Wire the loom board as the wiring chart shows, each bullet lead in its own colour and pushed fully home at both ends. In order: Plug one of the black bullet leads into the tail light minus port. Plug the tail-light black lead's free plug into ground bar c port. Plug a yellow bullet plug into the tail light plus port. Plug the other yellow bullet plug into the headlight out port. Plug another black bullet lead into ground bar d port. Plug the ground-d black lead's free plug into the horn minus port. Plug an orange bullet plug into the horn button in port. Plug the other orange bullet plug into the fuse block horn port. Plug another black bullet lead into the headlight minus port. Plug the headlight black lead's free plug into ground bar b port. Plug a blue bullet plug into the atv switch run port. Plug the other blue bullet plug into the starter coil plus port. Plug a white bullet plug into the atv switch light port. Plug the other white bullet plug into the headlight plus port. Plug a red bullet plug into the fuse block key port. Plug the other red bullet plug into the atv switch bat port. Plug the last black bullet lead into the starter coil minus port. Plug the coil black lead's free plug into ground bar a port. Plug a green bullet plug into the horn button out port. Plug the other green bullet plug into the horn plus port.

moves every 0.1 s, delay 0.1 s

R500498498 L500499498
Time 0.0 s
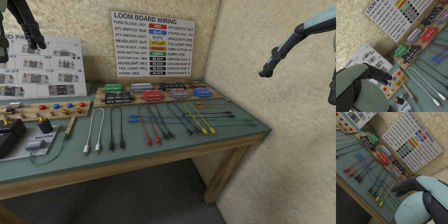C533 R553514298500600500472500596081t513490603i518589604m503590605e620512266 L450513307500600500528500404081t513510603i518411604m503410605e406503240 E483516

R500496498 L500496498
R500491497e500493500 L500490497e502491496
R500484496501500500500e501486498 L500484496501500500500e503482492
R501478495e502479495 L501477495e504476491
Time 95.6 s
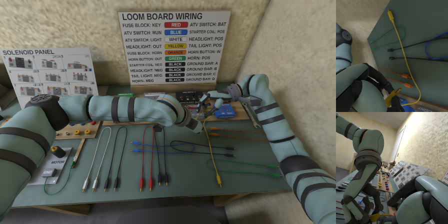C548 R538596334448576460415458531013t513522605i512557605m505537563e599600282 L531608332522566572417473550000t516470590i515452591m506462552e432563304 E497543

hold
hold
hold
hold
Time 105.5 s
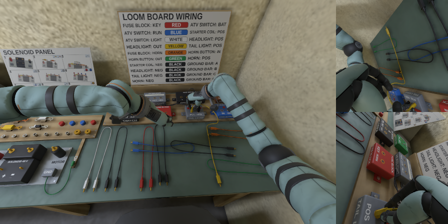C548 R535620364505599509411500546000t512531605i513548606m506537553e587599290 L501595330522566572417474550012t514478591i515443591m505464562e404551294 E497543

hold
hold
R500497499
hold
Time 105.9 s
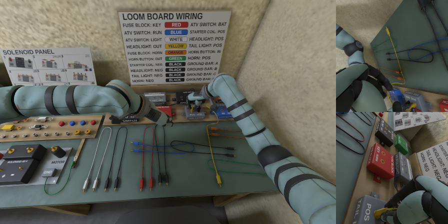C548 R535620363505599509411500546000t512531605i513548606m506537553e586600290 L501595330522566572417474550012t514478591i515443591m505464562e404551294 E497543

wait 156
Ri506470482
Rt504521491i504480490m500500502
Rt502503498i501498498m500499503
Rt501492500i499508500m500499505
Rt501491500i499509500m500499505
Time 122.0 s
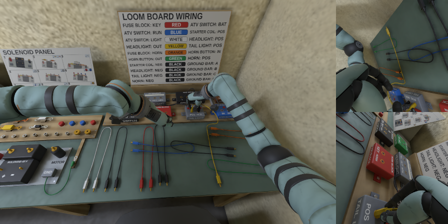C548 R535620363505599509411500546000t512530605i513549606m506537554e586600290 L501595330522566572417474550012t514478591i515443591m505464562e404551294 E497543

Rt501491500i499509500m500500505
Rt500495500i499504500m499500505
Rt500499500i500501500m499500505 L500499499
Ri500499500m499501506
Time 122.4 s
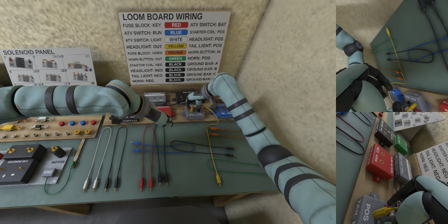C548 R535620364505599509411500546013t513521605i513558605m506536559e586600290 L501595330522566572417473550012t514478591i515443591m505464562e404551294 E497543

Rm500501506
Rm500502506
hold
R500498498
R500493498
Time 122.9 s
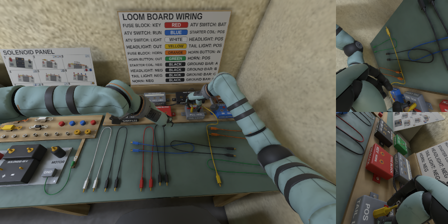C548 R535619364505599509411500546013t513522605i513557606m505537564e586599290 L501595330522566572417474550012t514478591i515443591m505464562e404551294 E497543

R499487499
R499481499
R500476499m500500499
R500474498
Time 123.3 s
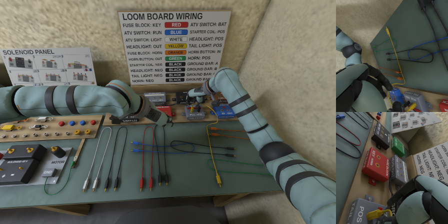C548 R535613363505599509411500546013t513522605i513557606m505537567e587597292 L501595330522566572417474550012t514478591i515443591m505464562e404551294 E497543

R500472496m500500498
R501468489m500500498
R501468479
R502472470m500500498
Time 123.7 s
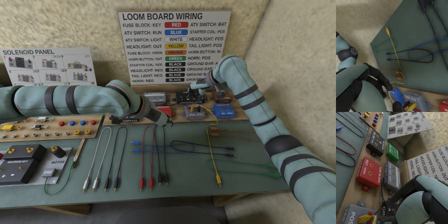C548 R535601360505599510411500546013t513522605i513557605m505538565e590592294 L501595330522566572417474550012t514478591i515443591m505464562e404551294 E497543

R502479469m500499498e514497495
R501489481
hold
hold
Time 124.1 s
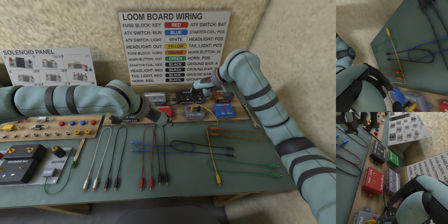C548 R535594351505599510411500546013t513522605i513557605m505537563e595590293 L501595330522566572417473550012t514478591i515443591m505464562e404551294 E497543

hold
hold
hold
R501498498
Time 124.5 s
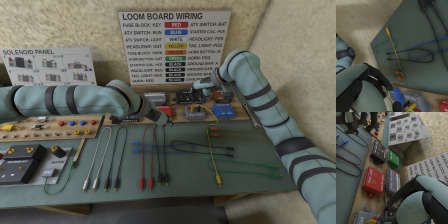C548 R535594351505599509411500546012t513522605i513557605m505537562e596590293 L501595330522566572417474550012t514478591i515443591m505464562e404551294 E497543

hold
hold
hold
R500498499 B505499500
B516496500
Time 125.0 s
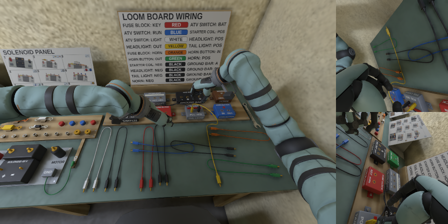C548 R536594351505599509411500546012t513522605i513557605m505537562e596590293 L501595330522566572417474550012t514478591i515443591m505464562e404551294 E497543

B525493500
B525493501
B516496501
hold
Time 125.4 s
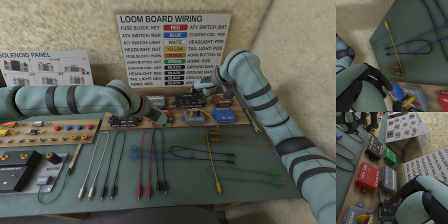C548 R536594351505599509411500546012t513522605i513557605m505537562e595590293 L501596330522566572417474550012t514478591i515443591m505464562e404551294 E497543

hold
hold
hold
hold
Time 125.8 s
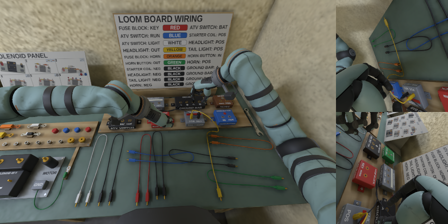C548 R536593350505599510411500546012t513522605i513557605m505537562e597590294 L501594329522565573417473549012t514478591i515443591m505464562e404551294 E497543

hold
hold
hold
hold
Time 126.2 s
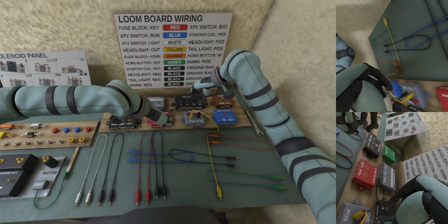C548 R536594351505600509411500546012t513522605i513557605m505537562e595589292 L501596330522566572417474550012t514478591i515443591m505464562e404551293 E497543

L503497494494496500500t500499500
L508499492487491500500t500498499i500502499
L514502487485490500500t501492497i501507497m500500498
L520504481485490500500t500497499i500503499m501500500
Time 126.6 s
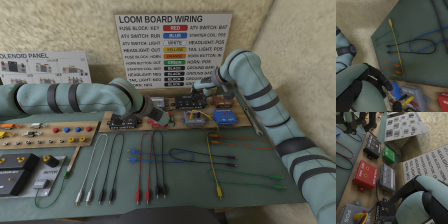C548 R536594351505599509411500546012t513522605i513557605m505537562e596590293 L503595328518572567414478546012t514478590i515443591m505464562e406550296 E497543

L525505473486490499500t501492498i501507498m500500498
L528508468486490499500t500504502i499497502m500500501
L531510465486490500500
L533511463485490500500
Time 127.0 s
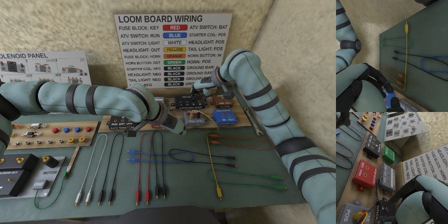C548 R536594351505599509411500546012t513522605i513557605m505537562e596590293 L513599317509585551408488536003t515472589i515449589m505464561e416550300 E497543

L533513463486490499500
L532515464487491499500t500501500
L532516464486491499500
L531516464486491499500
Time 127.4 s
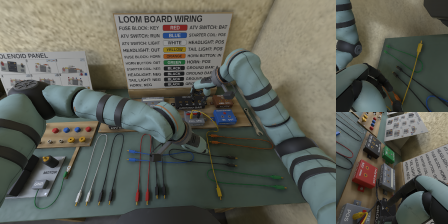C548 R536594351505599509411500546012t513522605i513557605m505537562e596590293 L527606301503594533403494524010t515477591i514444591m505464562e433555305 E497543

L531518465486491499500
L529519467486490499500
L526520470485490499500
L522521474486490499500
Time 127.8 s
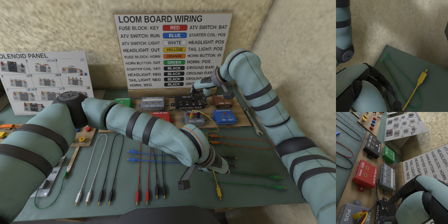C548 R536594351505599509411500546012t513522605i513557605m505537562e595590293 L541614285500599512401499510011t515477591i514444591m505464562e449563305 E497543

L516524481490493499500
L510524486494496499500
L505514492497498500500
L501504497
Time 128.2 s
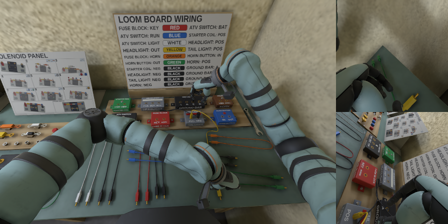C548 R536594351505599509411500546012t513522605i513557605m505537562e595590293 L549625276500600496400500499011t515477591i514444591m505464562e456574301 E497543

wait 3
L499498499
hold
R498499499
hold
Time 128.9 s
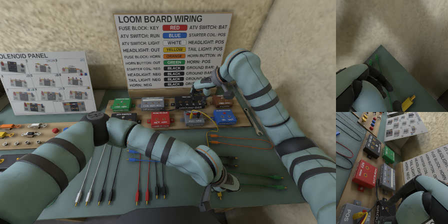C548 R536594351505599509411500546012t513522605i513557605m505537562e595590293 L550626276500600495400500499011t515477591i514444591m505464562e457575301 E497543

hold
R499498499
hold
L499505497
L499516495
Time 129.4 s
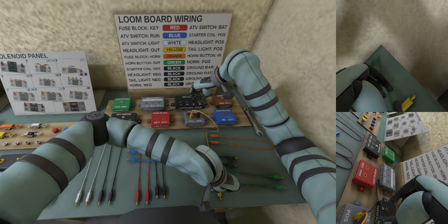C548 R535594351505599509411500546012t513522605i513557605m505537562e595590293 L550627276500600495400500499011t515477591i514444591m505464562e457575301 E497543

L499521494
L499518496
L499513497
L499509498
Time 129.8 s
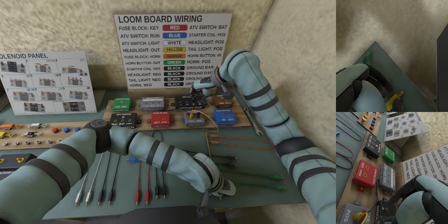C548 R535594351505599509411500546012t513522605i513557605m505537562e595590293 L550635274500600495400500499011t515477591i514444591m505464562e457581299 E497543

L499505499
L499501499
hold
hold
L500499501t500497500i500503500
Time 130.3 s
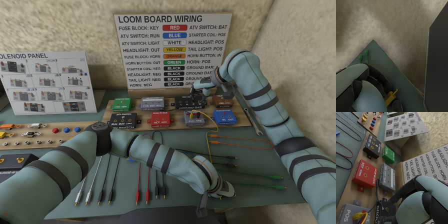C548 R535594351505599509411500546012t513522605i513557605m505537562e595590293 L550638274500600495400500499011t515477591i514444591m505464562e457583298 E497543

L500499503t500495500i501505500
L499498502
Li501505500
Li500505500
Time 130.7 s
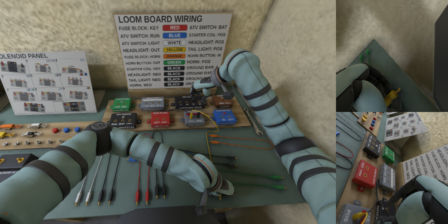C548 R535594351505599509411500546012t513522605i513557605m505537562e595590293 L550638275500600495400500499004t515473591i515448592m505464562e457583298 E497543

Lt500503500i500501500
Lt500499498i500502498m500500499
Lt501495497i501505497m500500497
Lt501492496i501506496
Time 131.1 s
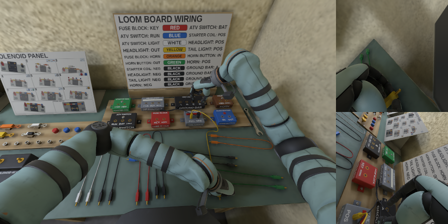C548 R535594351505599509411500546012t513522605i513557605m505537562e595590293 L550638275500600495400500499004t514474590i515450591m505464562e457583298 E497543

Lm500500497
Lt501492497i501507497m500500497
L499498499
L499496499m500500497
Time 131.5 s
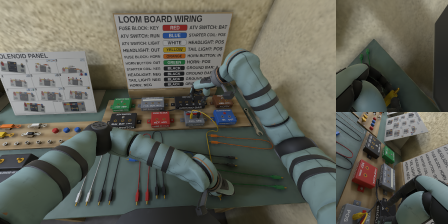C548 R535594351505599509411500546012t513522605i513557605m505537562e595590293 L550638275500600495400500499002t515472589i515452590m505464558e457583298 E497543

L499493499
L499490499m500500498
L499489499m500500498
L499492499
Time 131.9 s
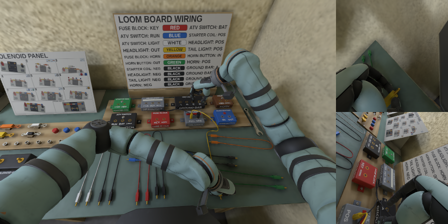C548 R535594351505599509411500546012t513522605i513557605m505537562e595590293 L550635275500600495400500499002t515472590i515452590m505464555e457581299 E497543

hold
Li501507497m500499499
hold
R499498499499500500500 L499497500t501490495i502509496
